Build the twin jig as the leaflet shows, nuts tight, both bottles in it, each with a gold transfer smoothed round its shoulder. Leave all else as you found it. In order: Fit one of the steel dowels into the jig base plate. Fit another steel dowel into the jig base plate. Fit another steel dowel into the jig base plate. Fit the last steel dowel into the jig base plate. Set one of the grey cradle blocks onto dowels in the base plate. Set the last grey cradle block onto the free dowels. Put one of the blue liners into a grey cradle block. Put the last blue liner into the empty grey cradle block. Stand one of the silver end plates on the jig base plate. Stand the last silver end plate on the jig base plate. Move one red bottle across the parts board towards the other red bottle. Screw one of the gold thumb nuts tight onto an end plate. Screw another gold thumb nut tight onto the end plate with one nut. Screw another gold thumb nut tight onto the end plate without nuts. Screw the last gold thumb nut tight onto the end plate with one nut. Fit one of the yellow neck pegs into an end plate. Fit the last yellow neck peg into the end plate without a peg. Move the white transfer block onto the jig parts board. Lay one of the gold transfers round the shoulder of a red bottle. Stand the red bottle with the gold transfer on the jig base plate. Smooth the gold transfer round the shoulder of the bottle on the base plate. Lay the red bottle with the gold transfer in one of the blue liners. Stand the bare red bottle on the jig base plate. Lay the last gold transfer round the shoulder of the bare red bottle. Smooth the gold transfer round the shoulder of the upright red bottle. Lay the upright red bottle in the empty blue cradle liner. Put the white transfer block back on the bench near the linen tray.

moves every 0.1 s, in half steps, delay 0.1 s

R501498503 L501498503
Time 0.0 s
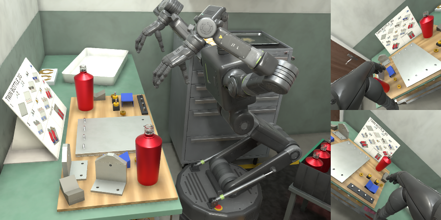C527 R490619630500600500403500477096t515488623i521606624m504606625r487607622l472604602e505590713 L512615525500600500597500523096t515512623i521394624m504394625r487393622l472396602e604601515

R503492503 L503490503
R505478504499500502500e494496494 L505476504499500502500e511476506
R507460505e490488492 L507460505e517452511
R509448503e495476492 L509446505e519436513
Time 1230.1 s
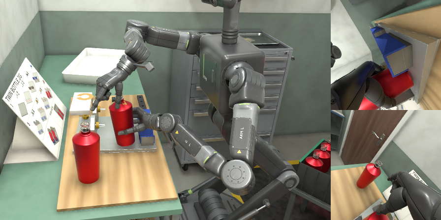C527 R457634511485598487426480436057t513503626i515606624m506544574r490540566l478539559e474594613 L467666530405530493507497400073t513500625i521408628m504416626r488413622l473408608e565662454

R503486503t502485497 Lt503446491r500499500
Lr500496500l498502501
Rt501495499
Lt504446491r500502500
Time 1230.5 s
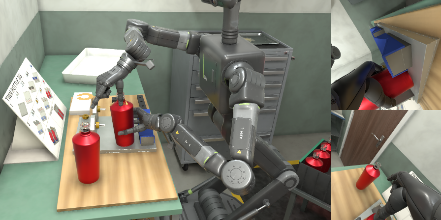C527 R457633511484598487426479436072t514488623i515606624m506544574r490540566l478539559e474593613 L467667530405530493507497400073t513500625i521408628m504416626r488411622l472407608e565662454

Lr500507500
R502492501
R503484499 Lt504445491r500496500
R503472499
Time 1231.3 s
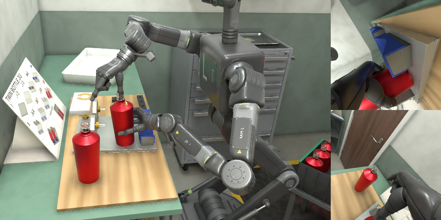C527 R457622510484598487426479436072t515488623i515606624m506544574r490540566l478539559e476587612 L467666530405530493507497400073t515500625i521408628m504416626r488415621l472408608e565662454

R486476533 Lt504445491r500495500
R481490546
R480496550
R480498548 Lr500505500l500501501
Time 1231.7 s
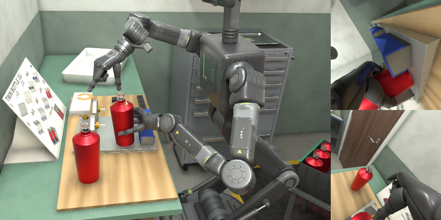C527 R453619518484598487426479436072t515488623i515606624m506544574r490540566l478539559e475587620 L467666530405530493507497400073t515500625i520408628m504416626r488410621l472408608e565662454

R483498541 Lr500508500
R490498528 Lr500503500
R497498514 Lr500495500
hold
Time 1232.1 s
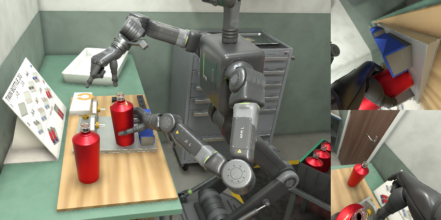C527 R450620524484598487426479436072t515488623i515606624m506544574r490540566l478539559e474588626 L467666530405530493507497400073t516500625i520408628m504416626r488413622l472407608e565662454

hold
Lt502446491r500506500l501503501
hold
L503500503499500502500i500525500r500503500
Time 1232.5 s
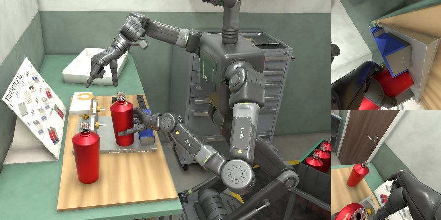C527 R450620524484598487426479436072t515488623i515606624m506544574r490540566l478539559e474588626 L467666530405530493507497400073t516500625i520408628m504417626r488415622l472408608e565662454

L503502503497500503500t502445491r500495500
L505502504497500503500
L505504504497500503500
L503504503499500504500r500506500
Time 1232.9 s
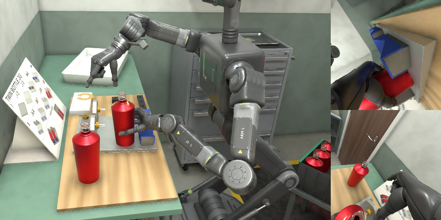C527 R450619524484598487426479436072t515488623i515606624m506544574r490540566l478539559e474588625 L468667530404527492507495400073t515500625i521408628m504417625r488410622l472407608e567663455

hold
Lr500503500l500504501
Lr500495500
hold
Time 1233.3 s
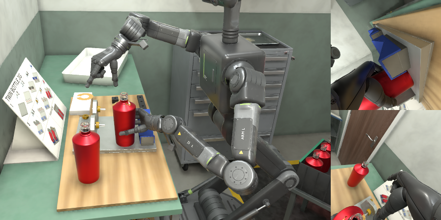C527 R450619524484598487426479436072t515488623i515606624m506544574r490540566l478539559e474588625 L468667530404525492507495400073t515500625i521408628m504416625r487413622l473409608e568664455

Lt501461497i499517501m500512497r500498500l500501501
Lt500489501i500505501m500504499r500503500l500500501
Lt500501500i500499500m500499500l500499500
Li501498499m501498500r500501500
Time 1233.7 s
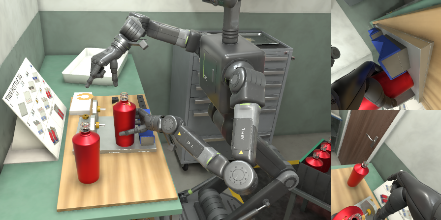C527 R450619524484598487426479436072t515488623i515606624m506544574r490540566l478539559e474588625 L468667530404525492507495400076t515503624i520408628m503416626r488413622l472406608e568664455

Lt500500501m501498500r500498500l500499500
Lt500500501m500498500r500497500l500499499
Lt501502500i500495499m500492500r500492500l500495498
Lt501505499i500489497m500483500r500487500l501491495
Lt501505499i500485496m500482500r500484500l500490495
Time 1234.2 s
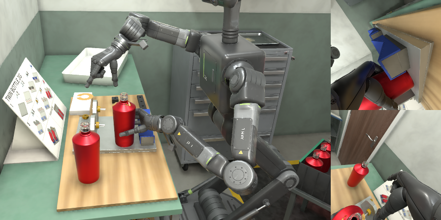C527 R450620524484598487426479436072t515488623i515606624m506544574r490540566l478539559e474588625 L468667530404526492507495400086t515509624i521406628m504409626r487407622l473404607e567663455

Li500490497l499491495
Lt500501500l498495497
Lt500499500
Ll499500500
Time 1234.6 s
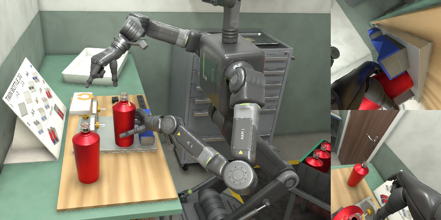C527 R450620524484598487426479436072t515488623i515606624m506544574r490540566l478539559e474588625 L467667530404526492507495400096t515514623i521395625m504394626r487394622l472396603e567663455

hold
hold
Lt500498501l500498499
hold
hold
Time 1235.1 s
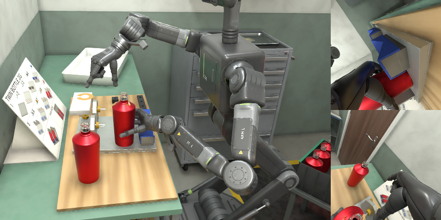C527 R450620524484598487426479436072t515488623i515606624m506544574r490540566l478539559e474588625 L468667530404526492507495400096t515512623i521395625m504394626r487393622l472397603e567663455

hold
Lt500501500
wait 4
L499496502501496496500
L498494499505494491500
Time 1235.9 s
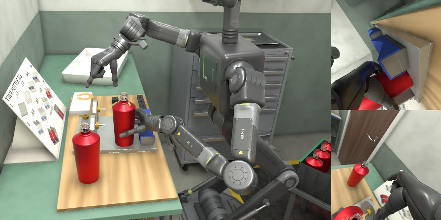C527 R450620524484598487426479436072t515488623i515606624m506544574r490540566l478539559e474588625 L467667530404527491508496400096t515512623i521395625m504394626r487393622l472396602e567664456

L497492497509490488500
L497494497509486488500
L497496501505480493500
L499496502501476498500
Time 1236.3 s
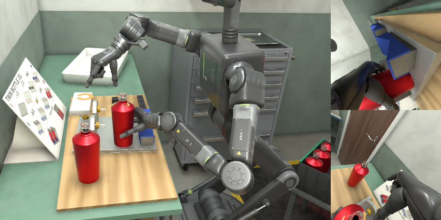C527 R450620524484598487426479436072t515488623i515606624m506544574r490540566l478539559e474588625 L467667529408534484518500402096t515512623i521395625m504394626r487393622l472396602e566668460

L501498503500472500500
L501498503500472500500
L501498503500472500500
L501498503500474500500
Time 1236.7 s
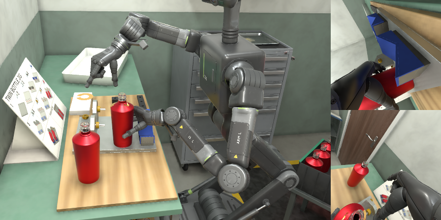C527 R450619524484598487426479436072t515488623i515606624m506544574r490540566l478539559e474588625 L467667529413535466537500407096t515512623i521395625m504394626r487393622l472396602e567678472

L501498503500472500500l499500500
L501498503500474500500
L501498503500474500500
L501498503500476500500
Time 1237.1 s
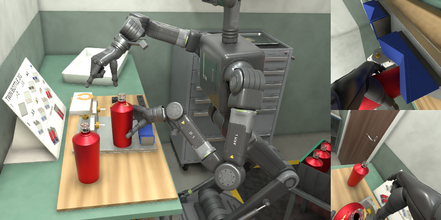C527 R450619524484598487426479436072t515488623i515606624m506544574r490540566l478539559e474588625 L467667528421535450554500416096t515512623i521395625m504394626r487393622l472397603e567684486

L501498503500480500500
L501498503500486500500l500498499
hold
hold
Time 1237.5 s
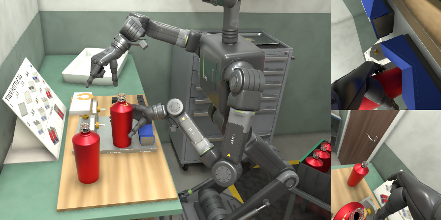C527 R450619524484598487426479436072t515488623i515606624m506544574r490540566l478539559e474588625 L467667528427535441563500422096t515512623i521395625m504394626r487393622l472395602e566687494

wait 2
Lt500493502i500503501m500502500r500502500l500502501
Lt500491502i500505501m500505500r500505500l500504502
Lt500492501i500505501
Lm500504500r500504500
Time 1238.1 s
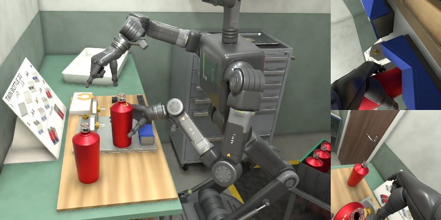C527 R450620524484598487426479436072t515488623i515606624m506544574r490540566l478539559e474588625 L467667528427535441563500422091t515505625i520401626m504397626r487397622l472398603e566687493

Lt500497500i501498499m500504500r500504500
Lt500497500i501492498m500504500r500504500
Lt500496500m500504500r500504500l500497499
Lt500499500m500504500r500504500
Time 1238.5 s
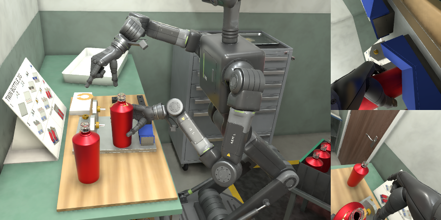C527 R450620524484598487426479436072t515488623i515606624m506544574r490540566l478539559e474588625 L467667528427535441563500422084t515501625i521401626m504402626r488402622l472399604e566687493

Lt500502500m500504500r500504500
Lm500504500r500504500
Lm500505500r500504500
Lm500505500r500504500
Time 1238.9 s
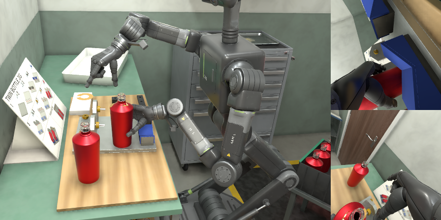C527 R450620524484598487426479436072t515488623i515606624m506544574r490540566l478539559e474588625 L467667528427535441563500422085t515503625i521396625m504408626r488408622l472396602e566687493

Lt500501500m500505500r500504500
Lt500492501i500504501m500502500r500499500
Lt501468500i499516504m500507499l500501501
Lt503447492i499527504m500513498l500502501
Lt504445488i499528502m500519497r500509500
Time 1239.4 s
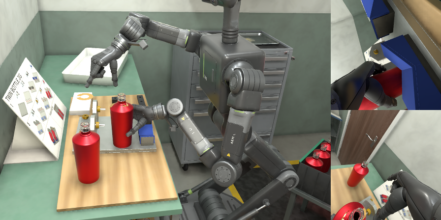C527 R450619524484598487426479436072t515488623i515606624m506544574r490540566l478539559e474588625 L467667528427535441563500422074t515496626i521405627m504409625r488407622l472396602e566687493

Lt503447487m501522496l500504502
Lt503446487r500510500l500504502
Li499522501m501519497r501503500l500503502
Lt503443487m500517497r501500500l500503501
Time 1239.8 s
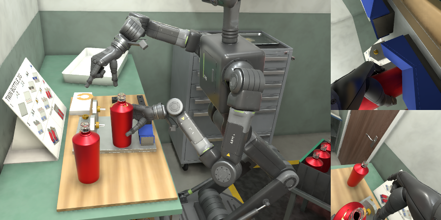C527 R450620524484598487426479436072t515488623i515606624m506544574r490540566l478539559e474588625 L467667528427535441563500422073t516498625i521408628m504412626r487411622l472401605e566687494

hold
Lm501518497r500506500l499498499
Lr500509500l499501501
R501498503 Lr500507500
R499498515499496502500 Lr500503500l501500500
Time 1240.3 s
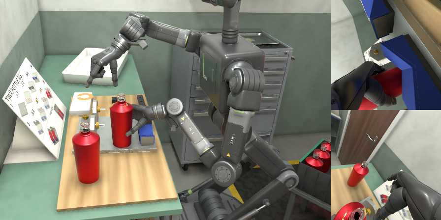C527 R450620524484598487426479436072t515488623i515606624m506544574r490540566l478539559e474588626 L467667528427535441563500422073t515498625i521408628m504411626r487411622l472401605e566687494

R497504533497492503500 Lr500502500l501502501
R490522558492484504500e501526579
R484540579490478503500 Lr501504500
R482552591490476505500 Lr501506500l500503501
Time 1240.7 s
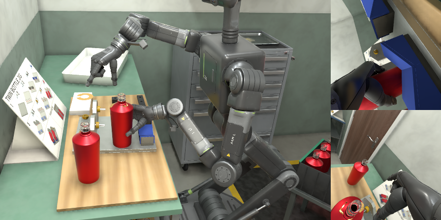C527 R448623533483597482432476431072t515488623i515606624m506544574r490540566l478539559e475594640 L467667528427535441563500422073t515498625i521408628m504411626r487410622l472401605e565688494

R483552594490474505500
R484554592492474505500 Lr500504500l500501501
R484554590490474505500 Ll500503502
R482554589490474505500e549540592
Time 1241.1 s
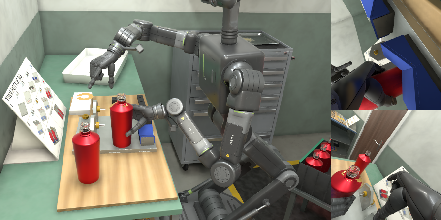C527 R444634552484595472447468421072t515488623i515606624m506544574r490540566l478539559e482607664 L467667528427535441563500422073t515498625i521408628m504411626r488410622l472402606e565688494

R482554591490474505500e552534580 Lt503444487l500501500
R482554591492474505500 Li500521501r500503500l500503501
R480556591491474507500
R481556589489472507500 Lt501443487r500502500l500504502
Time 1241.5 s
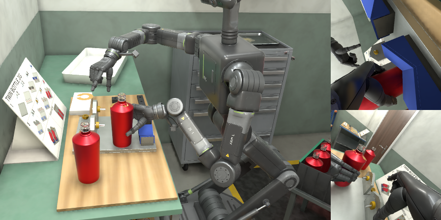C527 R440646571487592462464460416072t515488623i515606624m506544574r490540566l478539559e493615679 L467666529427535441562500422073t517498625i521408628m504412626r487411622l472403606e565688494

R481556589490472505500 L501500496
R482552585492474505500
R485546577492476505500
R489538560494480506500 Lt500443487r501503500l500502501
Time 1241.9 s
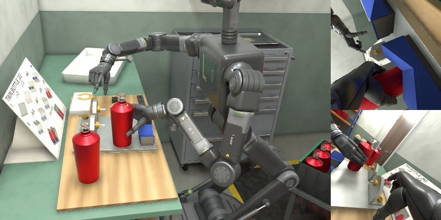C527 R436658590491588454481453414072t515488623i515606624m506544574r490540566l478539559e500627684 L467666528427535441563500422073t517498625i521408628m504412626r487411622l472403606e565688493

R493528538496486505500
R496514518499492502500
hold
hold
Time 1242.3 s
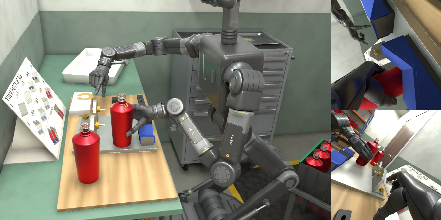C527 R434663597494587450490450414072t515488623i515606624m506544574r490540566l478539559e501630684 L467667528427535441563500422073t516498625i521408628m504412626r488411622l472402606e565688493

R503498499500500500500
hold
hold
hold
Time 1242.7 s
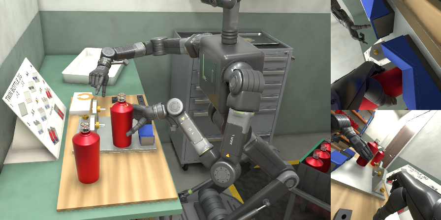C527 R435663597494586450490450414072t515488623i515606624m506544574r490540566l478539559e501630684 L467667528427535441563500422073t516498625i521408628m504412626r488411622l472402606e565688493

hold
R499498496 Lt500443487i500520501r500504500l500502501
R500500494
hold
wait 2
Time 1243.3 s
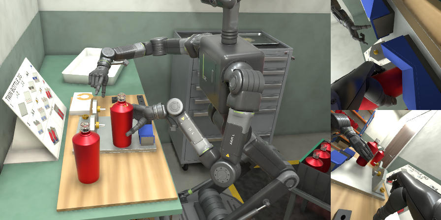C527 R434663597494587450490450414072t515488623i515606624m506544574r490540566l478539559e501630684 L467667528427535441563500422073t516498625i521408628m504412626r488411622l472402606e565688493

L501492498
L501484498
L503474499
L506466500499500502500
L508458501t498444486r500503500
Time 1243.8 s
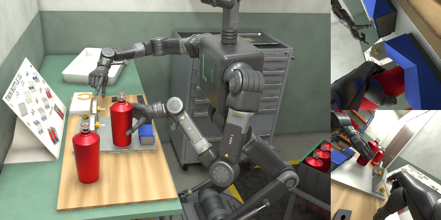C527 R434663597494587450490450414072t515488623i515606624m506544574r490540566l478539559e501630684 L467664528427535441563500422073t516498625i522408628m504412626r488411622l472402606e563688494

L510452502
L510450502
L513454500
L511456500e462486495
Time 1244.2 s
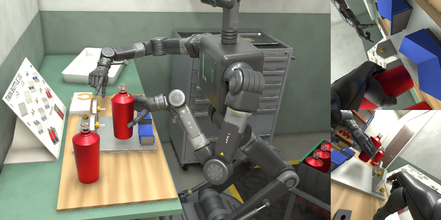C527 R434663597494587450490450414072t515488623i515606624m506544574r490540566l478539559e501630684 L469655529427535441563500422073t516498625i522408628m504412626r488411622l472402606e557687496

L508462501e457480482
L506476500e471486485
Le487496495
hold
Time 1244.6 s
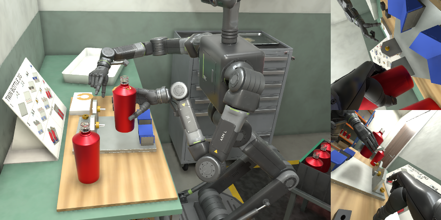C527 R434663597494587450490450414072t515488623i515606624m506544574r490540566l478539559e501630684 L470649529427535441563500422073t516498625i522408628m504412626r488411622l472402606e551684494

hold
hold
hold
L504496495
hold
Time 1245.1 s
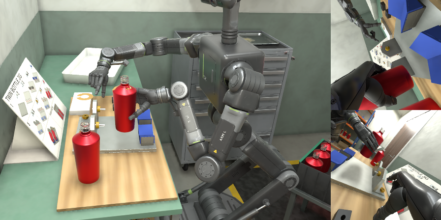C527 R434663597494587450490450414072t515488623i515606624m506544574r490540566l478539559e501630684 L470649529427535441563500422073t516498625i522408628m504412626r488411622l472402606e551684494

L504494495
hold
L503496499
hold
Le491492484
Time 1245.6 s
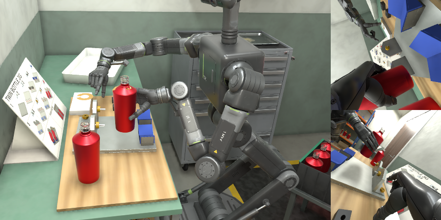C527 R434663597494587450490450414072t515488623i515606624m506544574r490540566l478539559e501630684 L470649528427535441563500422073t516498625i522408628m504412626r488411622l472402606e551684493

Le472474454
Lt497444487m501517497r501504500e458458434
Le454450432
Le455444437
